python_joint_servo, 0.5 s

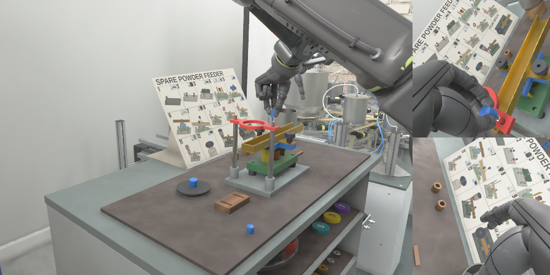R joints 91 61 -82 69 111 -68 -38, 599 -370 189, -1 3 -100, 72 69 1, 81, tips 13 -11 103, 20 89 104, 5 89 105, -8 34 56, -18 33 50. L joints 129 27 -114 125 74 -52 78, 439 -10 224, 5 -2 -100, -87 48 -6, 6, tips 12 -29 104, 20 -48 105, 5 -48 105, -9 -36 47, -18 -35 43. Torso joints 717. Base. Camera 29 688 397, 64 -71 -29, -75 -67 0
right.servo_j([1.590, 1.056, -1.433, 1.208, 1.929, -1.192, -0.655])
right.gripper.move(0.081)
right.move_thumb(0.013, -0.011, 0.103)
right.move_index(0.020, 0.089, 0.104)
right.move_middle(0.005, 0.089, 0.105)
right.move_ring(-0.008, 0.034, 0.056)
right.move_little(-0.018, 0.033, 0.050)
left.servo_j([2.256, 0.475, -1.986, 2.183, 1.300, -0.916, 1.366])
left.gripper.move(0.006)
left.move_thumb(0.012, -0.029, 0.104)
left.move_index(0.020, -0.048, 0.105)
left.move_middle(0.005, -0.048, 0.105)
left.move_ring(-0.009, -0.036, 0.047)
left.move_little(-0.018, -0.035, 0.043)
torso.move(0.717)
base.move(0.000, 0.000, 0.000)

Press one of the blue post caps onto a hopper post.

right.servo_j([1.564, 0.988, -1.432, 0.975, 1.853, -1.134, -0.615])
right.move_thumb(0.013, -0.010, 0.103)
right.move_little(-0.018, 0.033, 0.049)
left.servo_j([2.256, 0.475, -1.987, 2.186, 1.297, -0.917, 1.369])
left.gripper.move(0.000)
left.move_thumb(0.013, -0.042, 0.100)
left.move_index(0.019, -0.040, 0.101)
left.move_middle(0.005, -0.043, 0.103)
